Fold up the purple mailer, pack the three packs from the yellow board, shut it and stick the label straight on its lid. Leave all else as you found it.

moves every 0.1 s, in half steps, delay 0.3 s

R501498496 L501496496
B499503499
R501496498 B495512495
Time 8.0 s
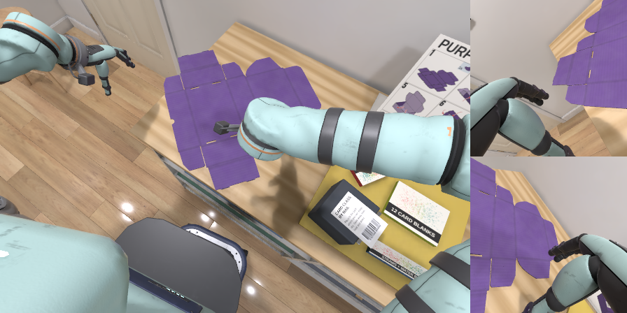C568 R517615312500600500541500591080t513490603i518589604m503590605e566541254 L425615351500600500459500409081t513510603i518411604m503411605e348586300

B491524489
B487535485
B484544482
L489500501 B482552478
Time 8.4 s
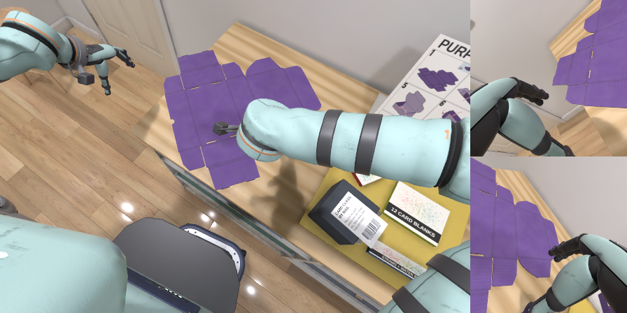C568 R516615312499600500542500591080t513490603i518589604m503590605e564541254 L424615351499600500458500409081t513510603i518411604m503411605e346586301

B480556476
B479558475
B480557476
B481554477
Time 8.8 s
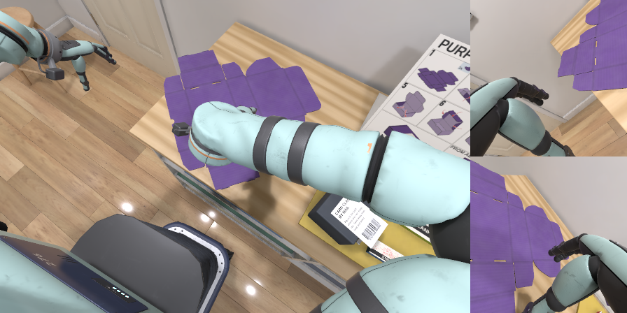C568 R498614310500600500547500588080t513490603i518589604m503590605e546540250 L409615355500600500453500412081t513510603i518411604m503411605e331586309

B483548479
B485540483
B489531487
B493519492
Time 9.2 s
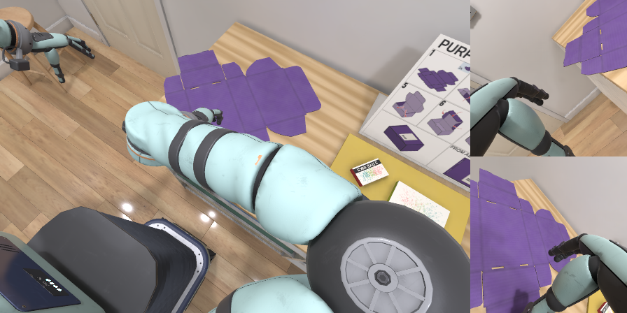C568 R478615309500600500554500584080t513490603i518589604m503590605e522541245 L393615360500600500446500416081t513510603i518411604m503411605e312586320

B497508497
hold
hold
hold
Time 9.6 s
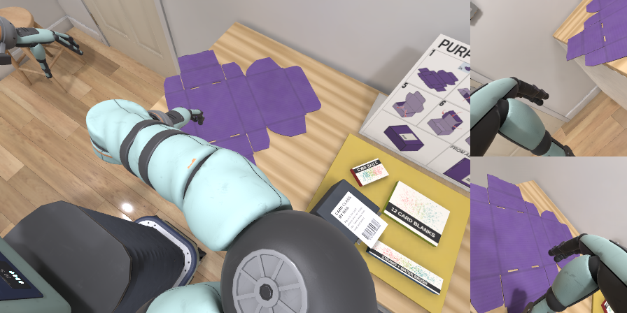C568 R469615309500600500557500582080t513490603i518589604m503590605e509541243 L385616364500600500443500418081t513510603i518411604m503411605e302586328

hold
hold
hold
hold
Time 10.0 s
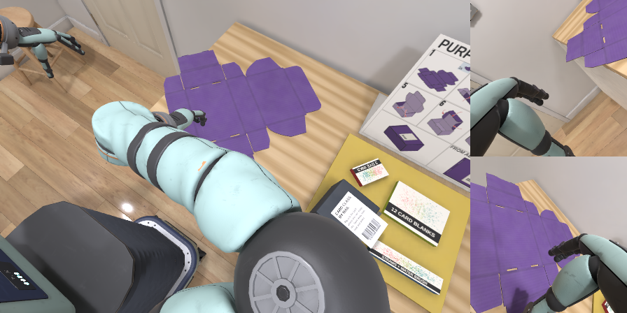C568 R470615309500600500557500582080t513490603i518589604m503590605e508541243 L387615363500600500443500418081t513510603i518411604m503411605e301586328

hold
R501492496 L501490496e494466498
R499476496e495482496 L499476496e491410495
R497466495e494470494 L497466495e494394492
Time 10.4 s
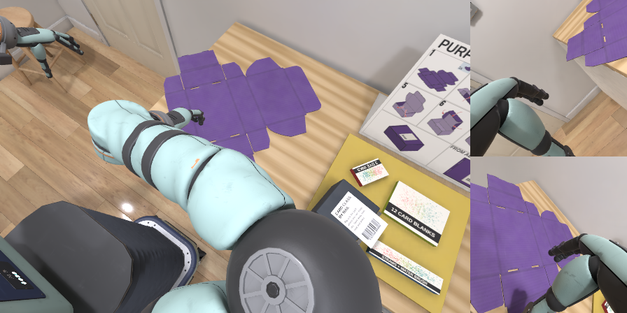C568 R470615309500600500557500583080t513490603i518589604m503590605e508541243 L386615363500600500443500418081t513510603i518411604m503411605e301586328

R499470496e493472496 L497470495e499422496
L499484497e504460499
L502498501e503488503
Re502504501 Le504496501
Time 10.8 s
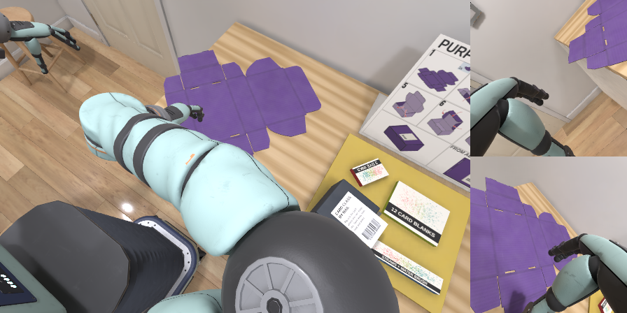C568 R470609309500600500557500582080t513490603i518589604m503590605e507536242 L386610363500600500444500417081t513510603i518411604m503411605e300570326

hold
hold
hold
R497498495499500502500
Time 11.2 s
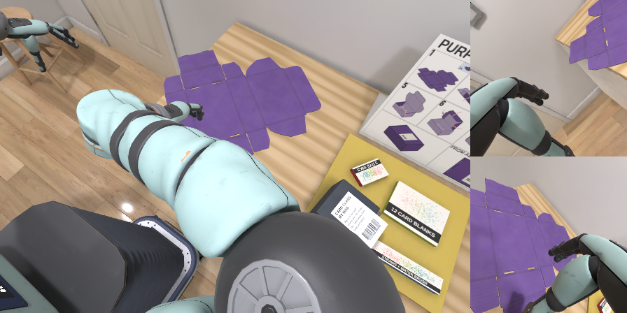C568 R470610309500600500557500582080t513490603i518589604m503590605e506534242 L386610363500600500443500417081t513510603i518411604m503411605e300564326

R487506494499502510500
R473516493497506522500e508514502
R456524488494510538500e506524506
R438526484489516553500e516538503
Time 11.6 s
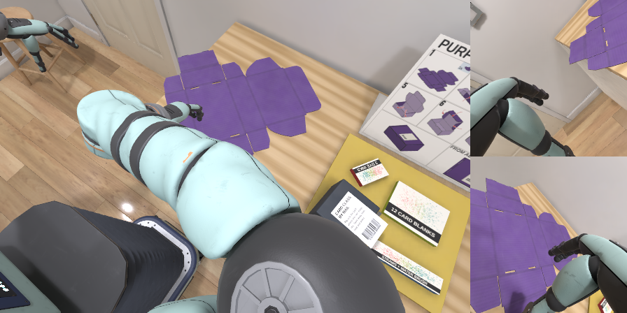C568 R469609309498600499557502582080t513490603i518589604m503590605e507535242 L386610363500600500443500418081t513510603i518411604m503411605e300563326

R420524481487522567500e520552502
R405514480485530581500e521558500
R397496482479538594500e522566497
R394476489472548607500e526574490
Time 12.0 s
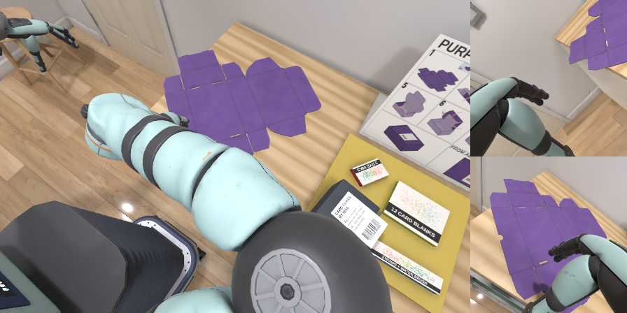C568 R456615306466594495560526575080t513490603i518589604m503590605e509540243 L386610363500600500443500418081t513510603i518411604m503411605e300564326

R403452503464558619500e526584485
R423426518456566626500e523590480
R455408536447574632500e518592476
R496402553437578637500e514594471
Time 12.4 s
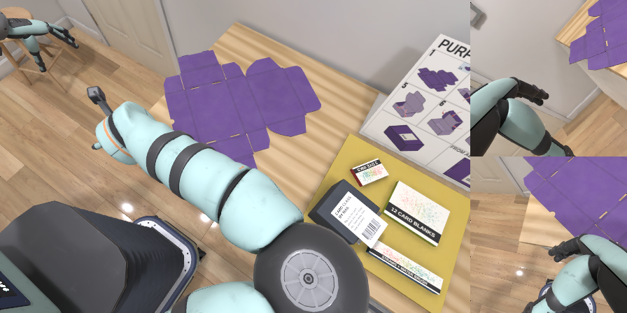C568 R431612304411545504541578548080t513490603i518589604m503590605e513554242 L386610363500600500443500418081t513510603i518411604m503411605e300564326

R538410565429580643500e510596468
R578434571424580648500
R614470570421578649500
R637510556421576649500
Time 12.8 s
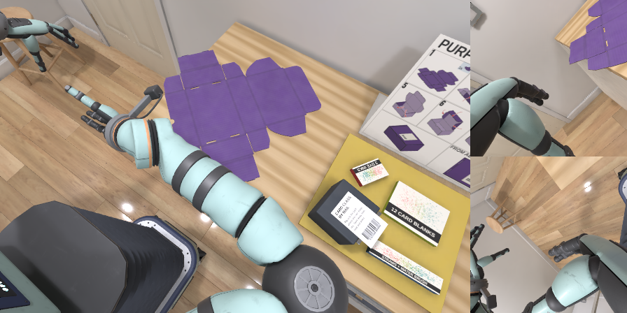C568 R425589316425465556461592504080t513490603i518589604m503590605e517572238 L386610363500600500443500418081t513510603i518411604m503411605e300563326

R648552537422576647500
R643590512426576640500
R626616486431574631500e481574454
R607630461437572620500e483560455
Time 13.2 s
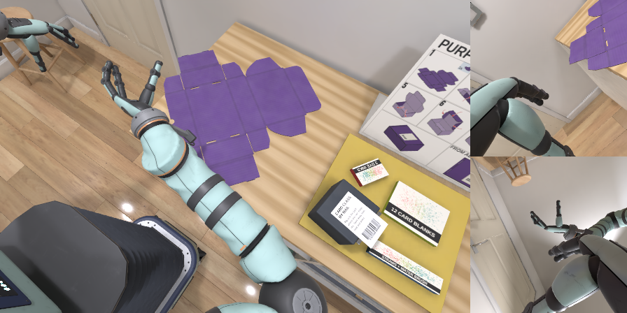C568 R454587332515481597402507516080t513490603i518589604m503590605e517590230 L386610363500600500443500418081t513510603i518411604m503411605e300564326

R583630443443570606500e482554457
R560622431448566591500e481550460
R539608424452560577500e480542464
R524592424457554564500
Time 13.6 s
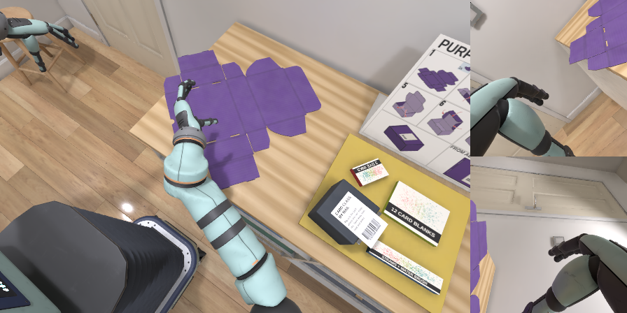C568 R481616327543561567452452574080t513490603i518589604m503590605e514605220 L386610363500600500443500418081t513510603i518411604m503411605e300563326

R514572431463544549500
R506554441471534537500
R501538456479526527500
R501522471486516517500
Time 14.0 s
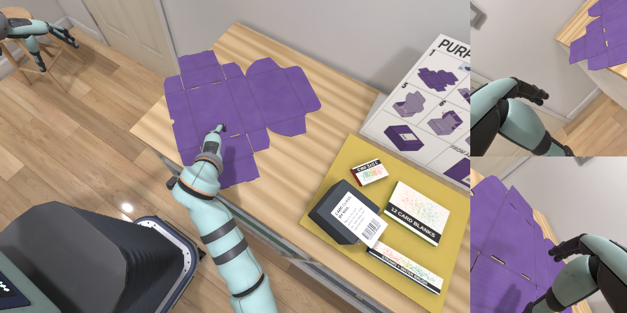C568 R489640310518595526513472595080t513490603i518589604m503590605e511615211 L386610363500600500443500418081t513510603i518411604m503411605e300564326

R500506485494506506500
R499500496497502501500
hold
hold
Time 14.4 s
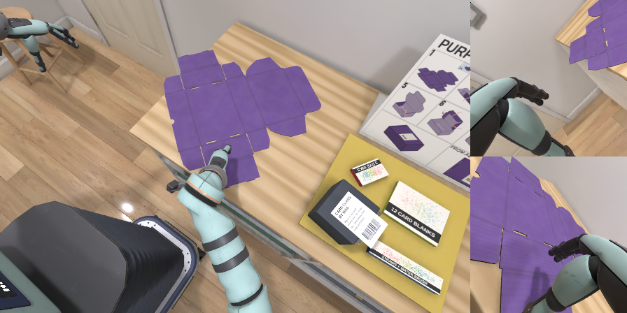C568 R489648301503599511532489594080t513490603i518589604m503590605e509618206 L386610363500600500443500418081t513510603i518411604m503411605e300564326

R501496498
hold
hold
R499494496
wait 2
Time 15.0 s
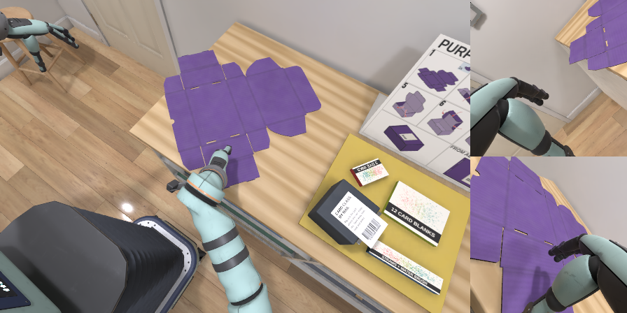C568 R489648301503599510532490594080t513490603i518589604m503590605e509618207 L386610363500600500443500418081t513510603i518411604m503411605e300564326

R501496498
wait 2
L503496503501502498500
L515498519501506496500
L531504541501510492500
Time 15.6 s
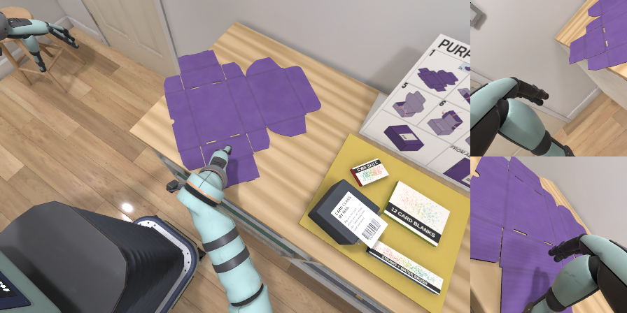C568 R489648301503599510532490594080t513490603i518589604m503590605e509617206 L386610363500600500443500418081t513510603i518411604m503411605e300564326

L548512559499514489500
L565520571502518488500
L583534575504524487500
L599550571504528489500e601594538
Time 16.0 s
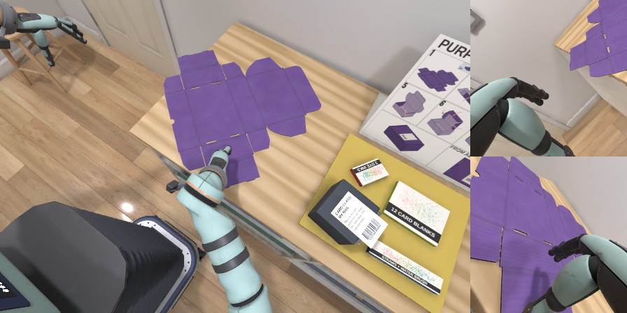C568 R489648301503599510532490594080t513490603i518589604m503590605e509617206 L391611370504600500439502421081t513510603i518411604m503411605e303569329

L616564558505532491500e620592532
L629574537506534494500e634580520
L636580514508536496500e641566507
L636580489510536501500e638550496
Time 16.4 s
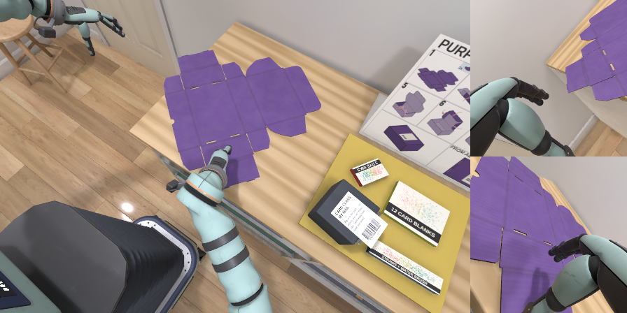C568 R489648301503599510532490594080t513490603i518589604m503590605e509617207 L411620387513599498425508434081t513510603i518411604m503410605e320587338

L625574470511534504500e628538488
L606560462511530504500e609526482
L584546462510524503500
L554530469508518502500
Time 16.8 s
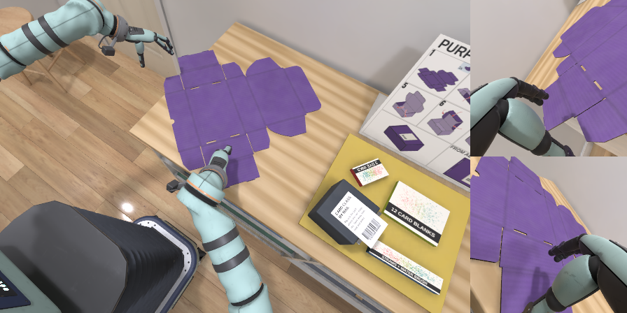C568 R489648301503599510532490594080t513490603i518589604m503590605e509617206 L441638388513599499410511458081t513510603i518411604m503410605e349601340

L524514483
L506502494502502501500
hold
hold
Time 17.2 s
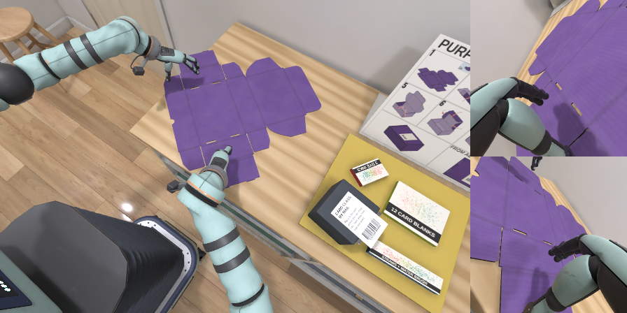C568 R489648301503599510532490594080t513490603i518589604m503590605e509617206 L457648382510599503404510474081t513510603i518411604m503410605e368605336

hold
hold
L497494497
L495492496
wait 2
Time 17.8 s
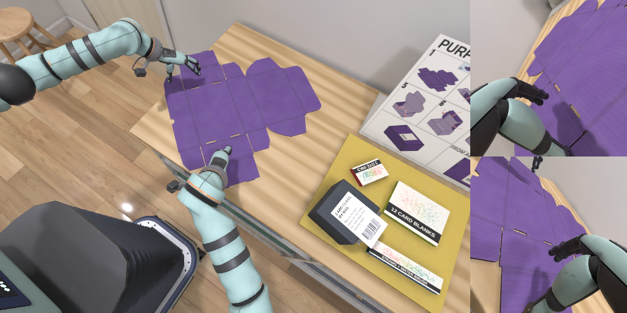C568 R489648301503599510532490594080t513490603i518589604m503590605e509617206 L457648382510599503404510474081t513510603i518411604m503410605e369605336

hold
L499496497t508496501i500497499m500499500
Lt533475500i501490495m500490498
Lt549449488i503477486m500480495
Lt542428471i504473480m500469486
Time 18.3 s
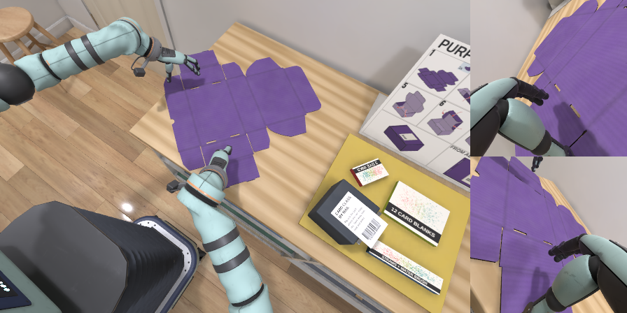C568 R489648301503599510532490594080t513490603i518589604m503590605e509617206 L457648381510599503404510474081t513510603i518411604m503410605e368605336

Lt508424460m500471483
Lt487445468i502488489m500484489
Lm500493493
Lt492490493i501496496m500496496
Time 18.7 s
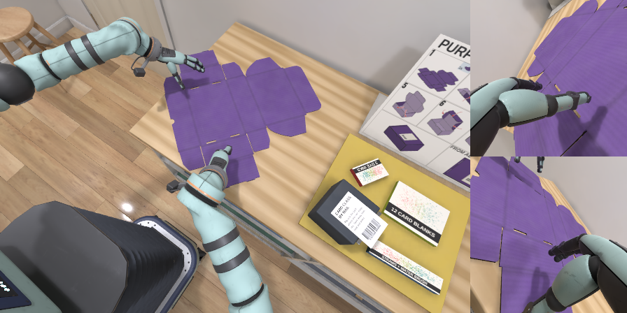C568 R489648301503599510532490594080t513490603i518589604m503590605e509617206 L457648381510599503404510474056t567456588i521389592m503386597e368605336

Lt493496498i501499498
Rt508504502i500503499m500501500
Rt533525500i501510495m500509498 Li500499498
Rt549551488i503523486m500520495 Li500497497
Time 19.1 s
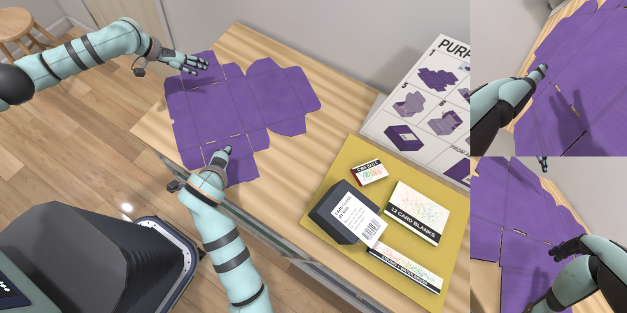C568 R489648301503599510532490594080t513490603i518589604m503590605e509617206 L457648381510599503404510474025t551415563i522382585m503373587e368605336

Rt542572471i504527480m500532486 Li500497497
Rt508576460m500529483
Rt487555468i502511489m500515490
Ri501505494m500508492
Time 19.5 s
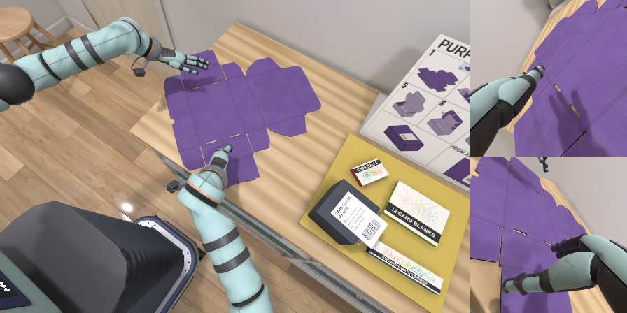C568 R489648301503599510532490594071t553519601i519602598m503603603e509617206 L457648381510599503404510474025t546413563i522380582m503371586e368605336

Rt492510493i501504496m500504496
Rt494504498
R499518502i500501498 L498516499
R499544508i500500499 L497544501498500499500
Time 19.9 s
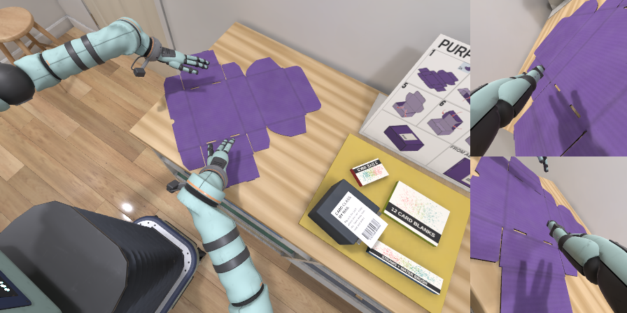C568 R489648301503599510532490594024t551584564i522616587m503626588e509617206 L457648381510599503404510474025t546413563i523379581m503371586e368605336

R499558510i500502498 L499560502
R499562510501498498500t499501499i500503496 L499562502500498500500
R499554508 L498554499
R499544502i500500499 L499542497
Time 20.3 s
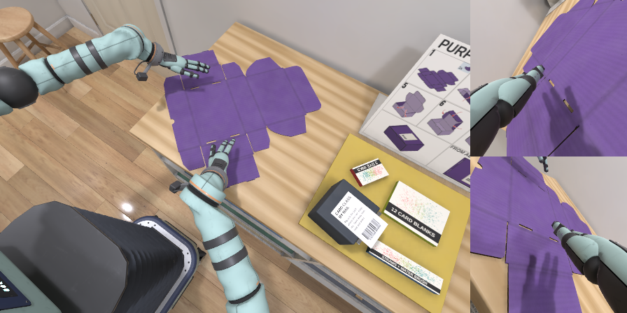C568 R489654302503599510532490594023t547587563i522618585m503628586e507619206 L457655382510599502404510474025t546413563i523379581m503371586e370606335

R499526497i500499500 L499524497
Ri501501499 L497512497
R500508494497498501500i501500499m501498503 L488506490499498502500m501503504
R501506484495492503500m501497504 L476504476499496504500
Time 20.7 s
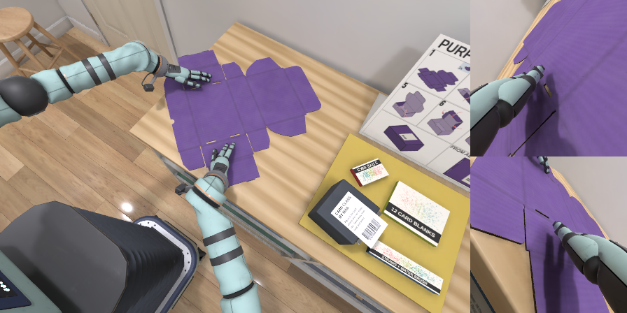C568 R489665304504599511531488594025t546588562i522620582m503631583e503624206 L457665382511599502404511473027t546413563i522379580m503368582e374609331

R500504473495488503500i501499500m501496505 L462502461499494504500
R498502466496486501500m501496506 L454502448499492504500m502506507
R498502461496486501500i501498501m501495506 L446500439499490504500i501503504m502507508
R501502458496484501500i501498501m501494507 L443502434499488504500i501504505m502507508
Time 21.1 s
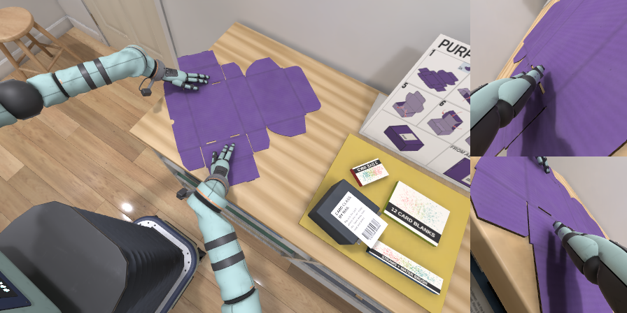C568 R489666302503599512528488595028t546588562i522623579m503633580e504623204 L454666379512599503405512471029t546413563i522377578m503366579e369612331

R502502461496482501500i500498501m500493508 L442502431497488503500m501508510
R503504463496480501500i500498501m500493509 L441502429497488503500m501509510
R501504463496480501500i500498501m500493508 L441504427497488503500m501509510
R503504463496480501500i500498500m500492509 L442504425496486505500i500503503
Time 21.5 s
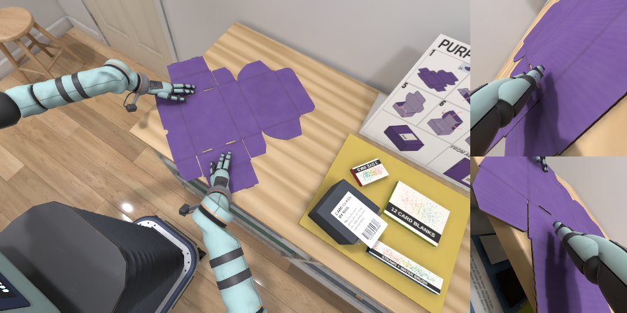C568 R489666294503599512516487598027t546588562i523622580m504632581e507619196 L443666366512599505408512463028t546413563i523378579m504368581e351619329

R502504467493480502500m500490511 L442504425498486506500i500503503m500508509
R501504469493480502500i500499499 L444504426498486506500i500504503
R500504473496480501500i500498499 L448504427496488505500i500504504m499509510
R500504475494482500500i500498500m501489512 L449504429497488503500
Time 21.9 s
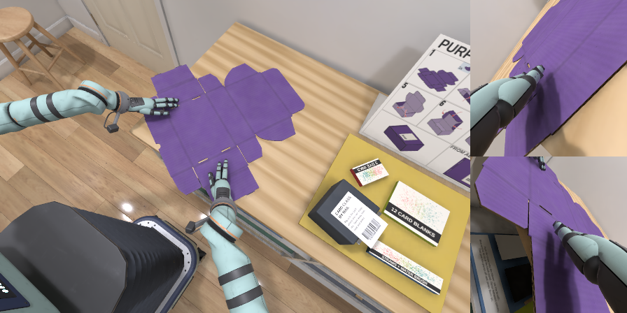C568 R490666287501599513501487599027t546588562i523622579m504632582e511612190 L430666351511599505412512453027t546413563i523379581m505369582e335625321

R497504476494482500500i500498501 L454504435497488503500i501505505m500510511
R496504480494484500500i500499502m502488513 L461504439496490505500m500511511
R497504482494488500500m502487513 L464506447496492505500m500511511
R499504485494490500500i500499503m502487514 L470506455496492505500m500511511
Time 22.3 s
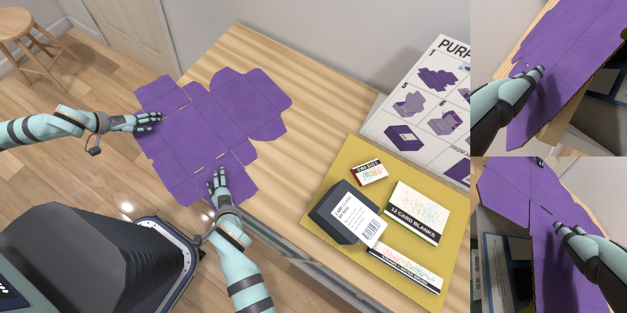C568 R490666282499599513487487598026t546588562i523620578m503632581e515605187 L420665336511599507418513445026t546413563i522380582m504369583e324631310

R499504489494492500500m502486514 L481506469m500511511
Ri499499503m502486514 Lm500511512
Rm502485514 L494506494m500512512
Rm502484515 L495506496i500503504
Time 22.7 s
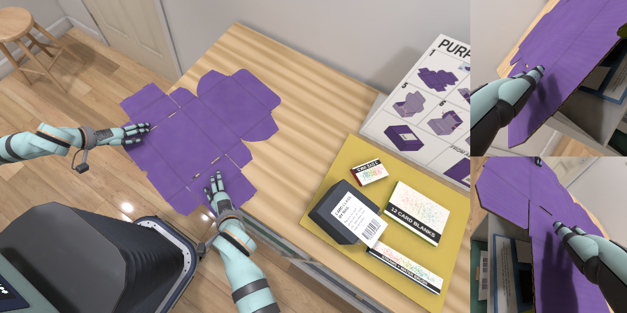C568 R489666279498599513478487597025t546588562i523620580m503631582e517600186 L413665325511599507421513440025t546413563i523381582m504370584e317634299

Ri499498503
L502490501
Rm503484515 L508468507496504505500i500502502
R499506496m503483515 L510464520496512505500i500499500
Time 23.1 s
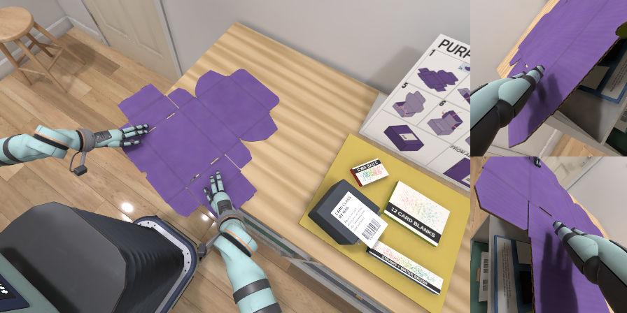C568 R489666279497599513477486596025t546588562i522620581m503630583e517599186 L413665325511599507421513440025t546413563i523381582m504370584e316634298

Ri500499502 L507476532499522504500i500497497m500503503
Rm503483515 L503486537500528500500i500497497m500495495
Ri500499501m503483515 L502490540498532499500m500491491
L501494542500532500500m500491491
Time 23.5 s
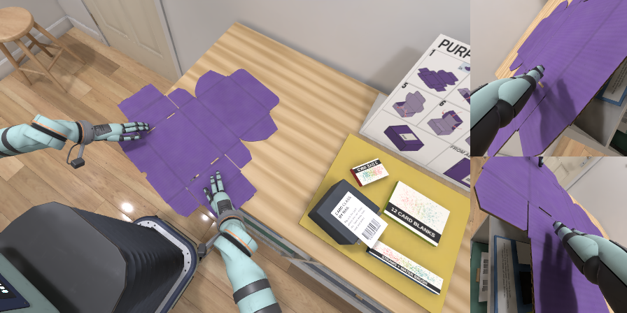C568 R489665279497599513477486596025t546588562i522620582m503630584e517599186 L414660328509599505417510445019t546413563i523382584m504381595e319632303

Rm503483516 L501494542500532500500
L502494540498532499500i500500499
L501496542500532500500
Ri500500499 L503496543500532500500
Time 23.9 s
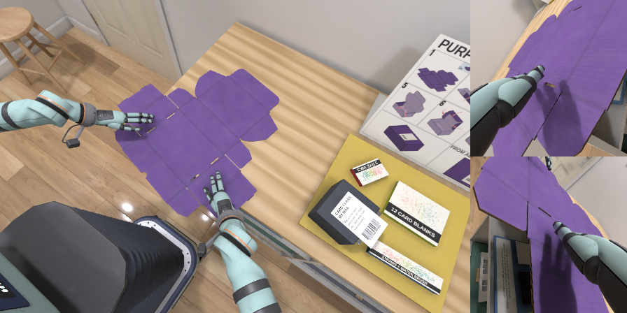C568 R489665279497599514477486596024t546588562i522620583m503629585e517599186 L415659337510599503406510466024t546413563i523380582m504372587e316622315

Rm503484514 L506498542500532500500
Ri501501499 L510510541501528498500
Ri501501498 L515524538501522498500
Rm503483514 L514532523500514500500
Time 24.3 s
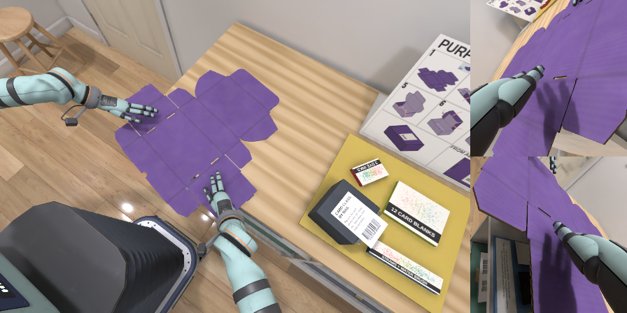C568 R489665279497599514477486596024t546588562i522619583m503629585e517599185 L416659347510600500401510490025t546413563i523380581m504371586e318612325

Ri500500498 L506536506
Ri500501498m503482515 L502526501
Ri500501497 L499514497i500499500
R504510495492494499500i500501497 L494508487501496504500i500500501m499503504
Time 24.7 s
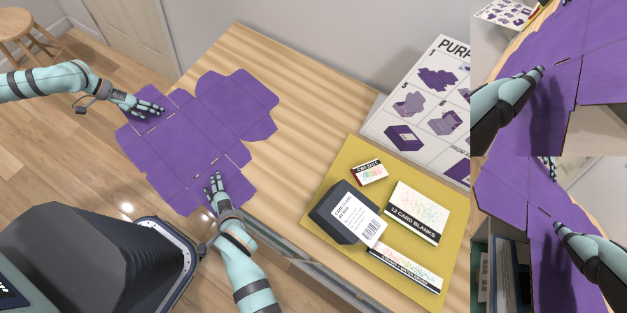C568 R489665279497599514477486596024t546588562i523620583m504629585e517599185 L418665354511599498401511505025t546413563i523380581m504370585e325612329

R510510495492490499500i501501496 L487506475501492504500i500501502
R514510494492486498500i501502495 L481504460501486504500i500504505
R518508495492482498500i501502495 L474504450500484506500m502505507
R520508496490480499500i500501499m502482516 L471504445500482506500i501505505m503506508
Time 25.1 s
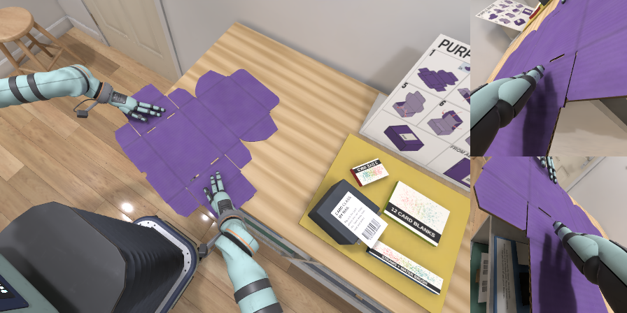C568 R490665279497599514475486596024t546588562i522620582m504629585e518598186 L418666352513599499401513502029t546413563i522376577m502366579e324614327

R520508498490480499500i500499502 L471504445499482504500i502506506m503507508
R519508500492482498500i499497505m500482516 L476506450499484504500i502506507m503508510
R517506499492486498500i499498503m499481517e507484525 L480506456500486506500i503504504m503508510
R511506497492490498500e505490518 L487506469500492506500i503507506m503509510
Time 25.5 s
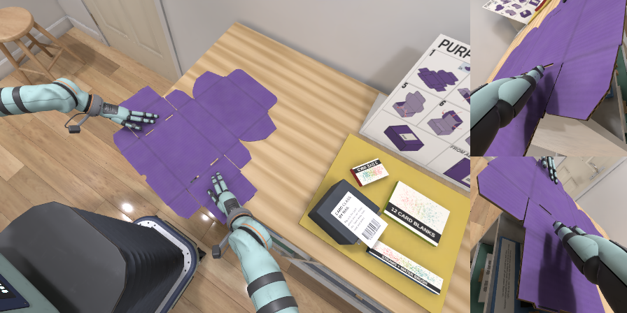C568 R493665279495599513462486592026t546588562i523622578m506630584e521591190 L413666342513599501401513489028t546413563i521377579m502367580e316614322

Rm498481517e502496513 Li504504503
Rm498481517 Li504507506m503509510
Rm497481517 Li504506505m503511511
Li504503501
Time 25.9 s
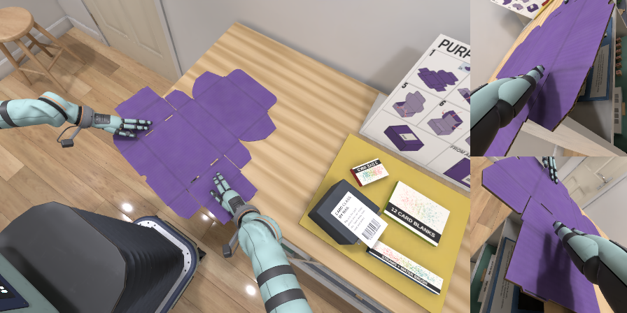C568 R496665280495599513454486588024t546588562i522620581m507629585e522587194 L410666336513599502403514480027t546413563i521379581m503368582e311617316

Rm496482516 L506492502498502508500m503512511
Rm496482515 L519468514i504503500
Rm495482515 L536462539494504506500i502500499m502511510
L551472563491506503500i499497498m500502502e561482553
Rm495481516 L559482578489508501500i497497499m498493494e572488550
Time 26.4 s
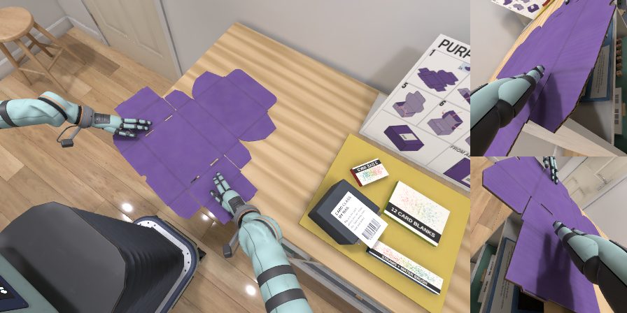C568 R496665280495599513454486587024t546588562i522620581m506629585e522587194 L411665336513599502403513480024t546413563i523381583m504371586e311617316

L559486584490508499500m498491492e580488546
L559488586490506499500m498492493e587490538
L557492583488506498500
Rm495481515 L551506571490504499500
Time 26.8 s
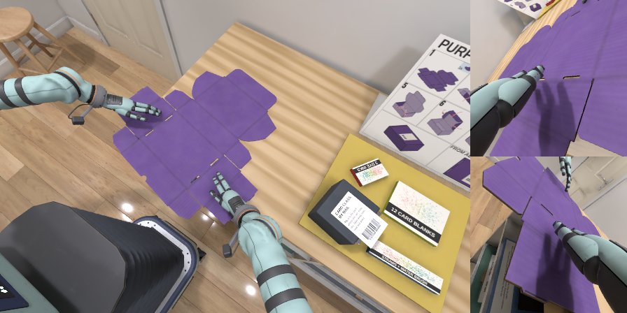C568 R495665280495599513453486587024t546588562i522620581m505629585e522587194 L421659349511599495402510483021t546413563i524380581m506379593e323613327

L543524556492502499500
L526530531
Rm495481515 L506528506498500499500
L488520490
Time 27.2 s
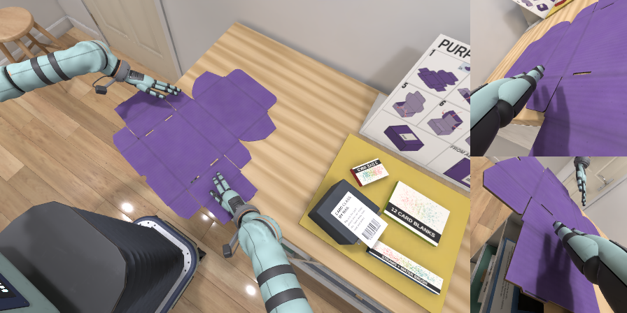C568 R495665280495599513453486587024t546588562i522620581m505629586e522587194 L433659366511598485401509488025t546413563i522379581m504371586e343611334

Rm494480516 L476508482
L469500478
L467500477m500502502
L467500479
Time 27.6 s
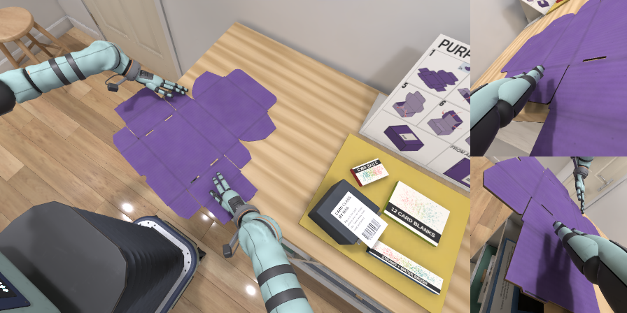C568 R495665280495599513453486587024t546588562i522620581m504629586e522587194 L435664370512598482401510488026t546413563i522379581m504370584e350613333

R506510495m498481516 L465500478
L471500480
L478498484m501503503
Rm500482515 L486498491m501504504
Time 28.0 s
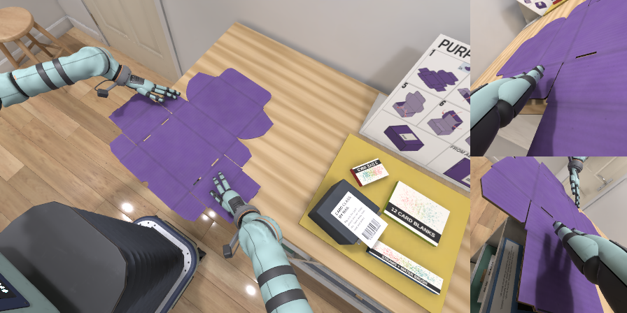C568 R496665280495599513453486587024t546588562i522620581m500628586e522587194 L428665365512598483401510488026t546413563i522379581m503369583e341614332

hold
Rm501482515
Rm501482515 Lm502503504
Rm502482515
